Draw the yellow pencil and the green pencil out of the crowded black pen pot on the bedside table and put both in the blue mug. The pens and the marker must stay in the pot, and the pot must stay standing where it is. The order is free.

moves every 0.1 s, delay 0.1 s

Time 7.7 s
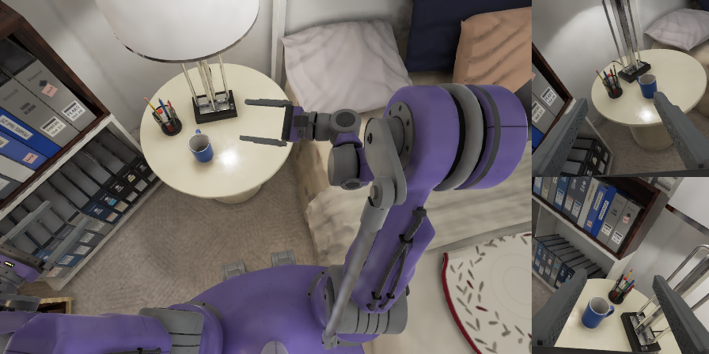C569 R489651344405521523514463592080e546560279 L394652284529535589591519463080e432557234

hold
L502503507499500500500
L504508519497499501500
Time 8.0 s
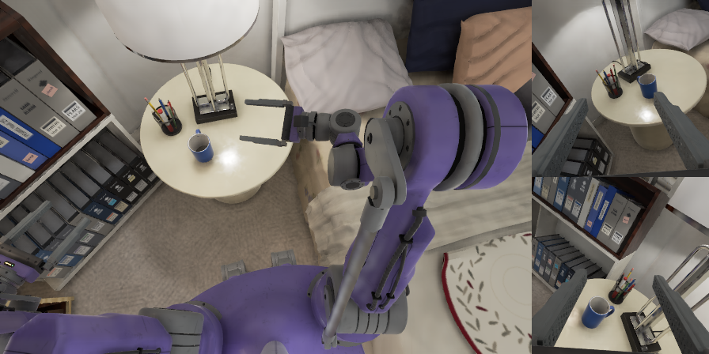C569 R489651344405521523514463592080e546560279 L394653286529536589591519462080e432557234

L507514532494499502500
L510518541492498503500
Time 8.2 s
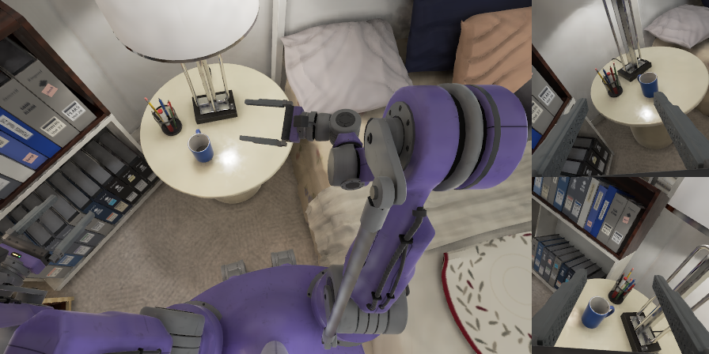C569 R489651344405521523514463592080e546560279 L395656292528540587591518462080e433557236

L511520546492498503500
L510520547492498503500
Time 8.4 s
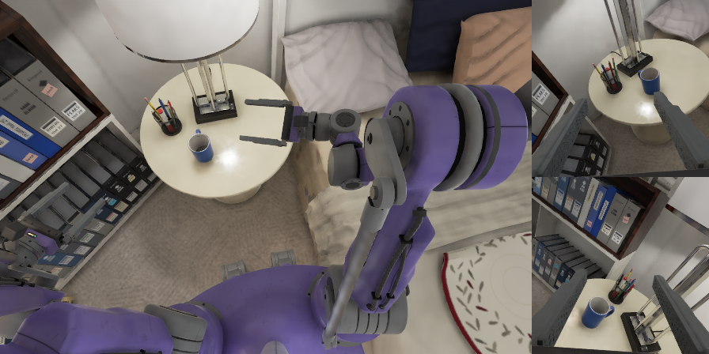C569 R489651344405521523514463592080e546560279 L398660302526546585591518462080e435557240

L510520547491498503500
L510520546491497503500
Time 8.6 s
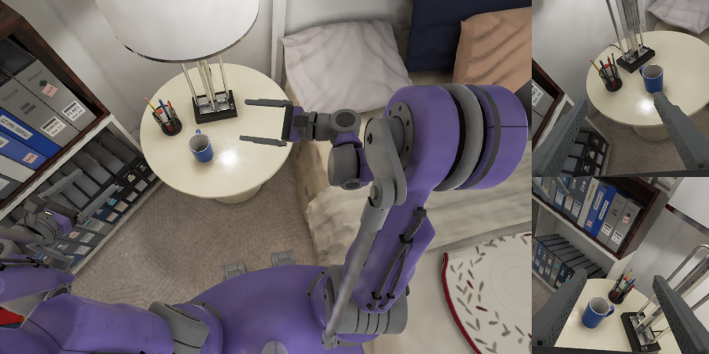C569 R489651344405521523514463592080e546560279 L400665313524552582591517462080e437557243

L510520546492497503500
L510520547492498503460
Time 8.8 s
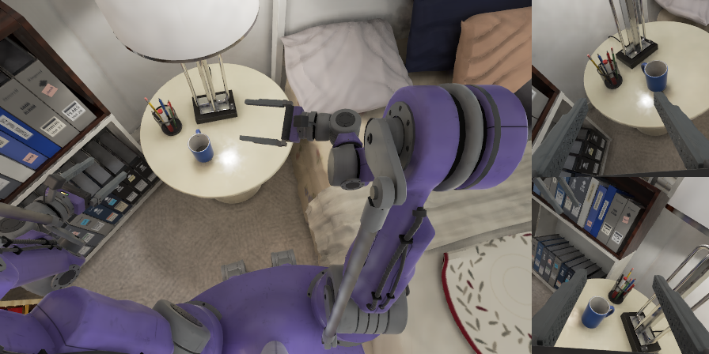C569 R489651344405521523514463592080e546560279 L402669323522557579591517463080e438558247

L510521547492498503460
L510521547492498503460
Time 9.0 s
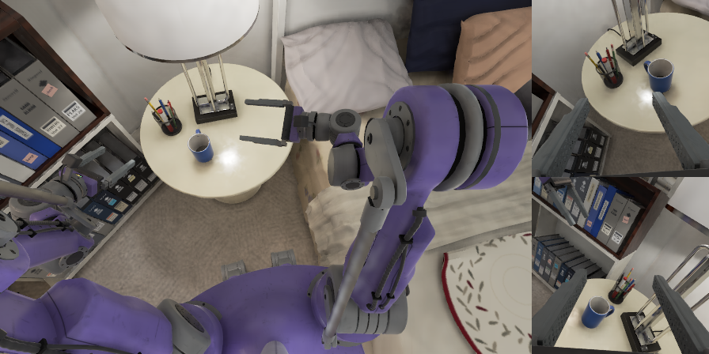C569 R489651344405521523514463592080e546560279 L404672330520561576591516463069e438559249

L510520547491498503468
L510520547491498502500
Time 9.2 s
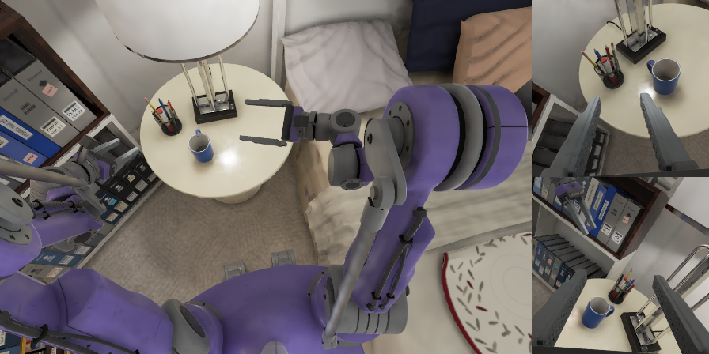C569 R489651344405521523514463592080e546560279 L406677341518566573591516463040e438561254

L510520546492497502500
L510520546492497503500
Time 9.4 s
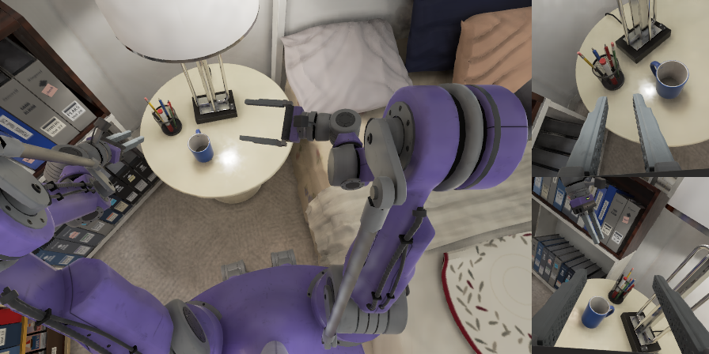C569 R489651344405521523514463592080e546560279 L408681351516571568592515463030e438563259

L511519546492498503500
L511519546492498503500
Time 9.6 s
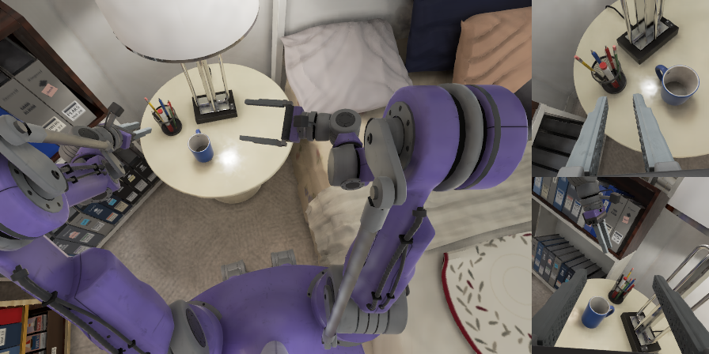C569 R489651344405521523514463592080e546560279 L411687364512577563592514464030e438568268

L510519546492498503500
L510519546492498503500
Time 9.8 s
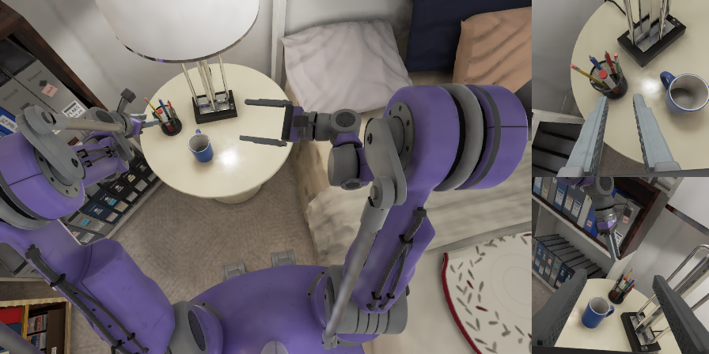C569 R489651344405521523514463592080e546560279 L413691374510581558592514465030e439573274

L509517539493499502500
L507512528495499502500
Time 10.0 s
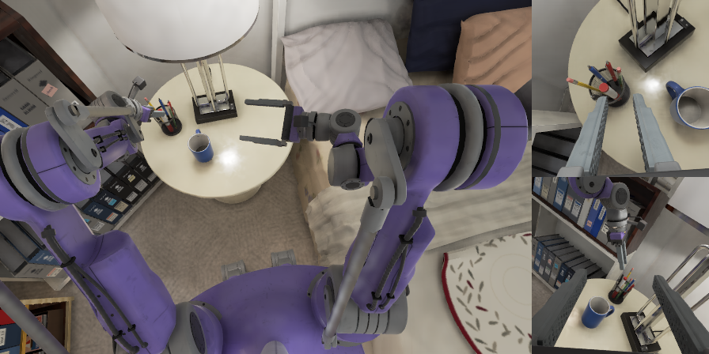C569 R489651344405521523514463592080e546560279 L415694381508584554593514465030e439575277

L504507516497499501500
hold
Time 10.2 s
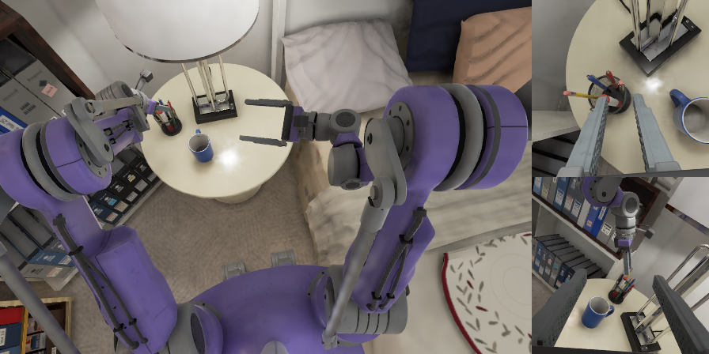C569 R489651344405521523514463592080e546560279 L416697387507586551593513465030e440581283

L500500501
hold
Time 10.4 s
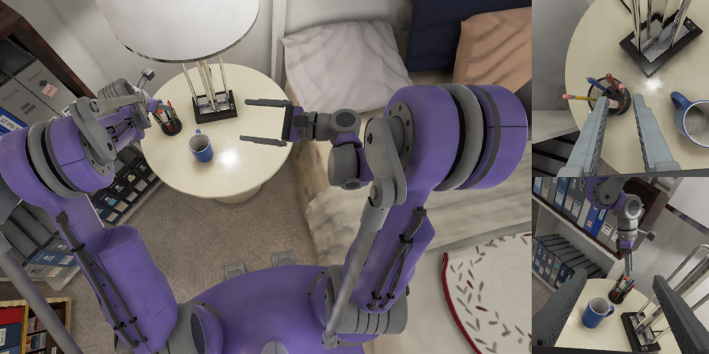C569 R489651344405521523514463592080e546560279 L416697387507586551593513465030e440581283

hold
L500506503
L501515508500500501500
